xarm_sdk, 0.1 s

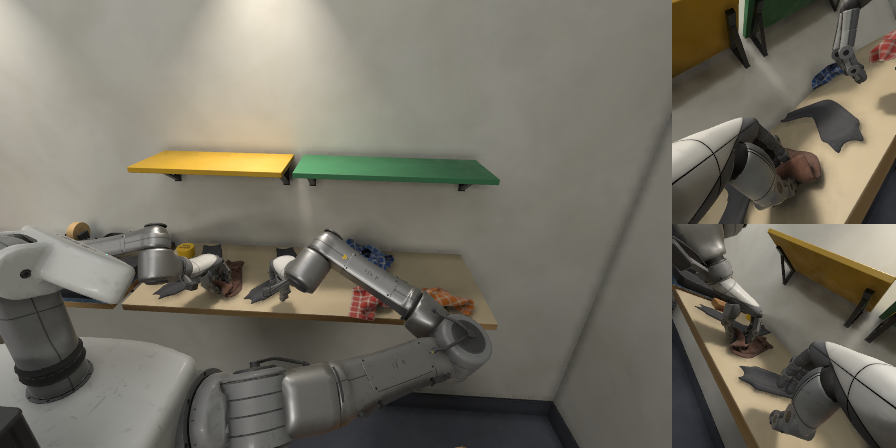R 523 -174 63, 30 16 -94, 82 46 34, 31, tips 15 27 134, 24 74 135, 6 75 135, -11 75 131. L 586 14 22, 31 -13 -94, -87 36 -34, 12, tips 16 -36 133, 25 -65 135, 6 -65 135, -11 -61 132. Base. Camera -238 -360 622, 91 4 -42, 5 -100 2
right.set_servo_cartesian([523.3, -173.8, 62.9, 159.9, 0.3, 119.3])
right.set_gripper_position(255)
right.move_thumb(14.7, 27.2, 133.8)
right.move_index(24.4, 74.4, 135.0)
right.move_middle(6.2, 74.5, 135.2)
right.move_ring(-11.2, 75.2, 131.2)
left.set_servo_cartesian([585.7, 14.3, 22.3, -160.0, -0.2, -112.7])
left.set_gripper_position(101)
left.move_thumb(16.3, -36.3, 133.5)
left.move_index(25.0, -65.0, 135.1)
left.move_middle(6.5, -64.5, 135.1)
left.move_ring(-11.3, -61.0, 131.9)
base.move(0.0, 0.0, 0.0)

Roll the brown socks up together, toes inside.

right.set_servo_cartesian([523.4, -173.9, 62.8, 159.9, 0.4, 119.3])
right.move_thumb(14.2, 27.1, 133.8)
right.move_middle(6.2, 74.6, 135.2)
left.set_servo_cartesian([580.2, 14.2, 22.3, -160.7, 0.0, -112.2])
left.set_gripper_position(91)
left.move_thumb(16.4, -36.8, 134.3)
left.move_index(24.0, -65.0, 135.1)
left.move_middle(6.3, -62.7, 133.8)
left.move_ring(-11.2, -60.8, 131.6)
base.move(-0.2, 0.0, 0.0)
